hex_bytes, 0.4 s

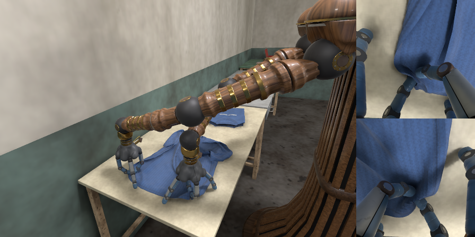R 24 675 702, 0 100 0, 32 0 -95, 1, tips 0 -13 174, 116 0 177, 0 7 170, -129 0 171. L -290 676 882, 0 100 0, 94 0 33, 4, tips 0 13 175, 116 0 177, 0 -11 173, -116 0 177. Base. Camera 1492, -2 39 92, 100 6 0

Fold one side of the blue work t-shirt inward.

800800800800800800FC08007DC8298258007EE80085883F80C8007FA800800800800800800E3D80086183E94280073680078984D6BE800736800800800
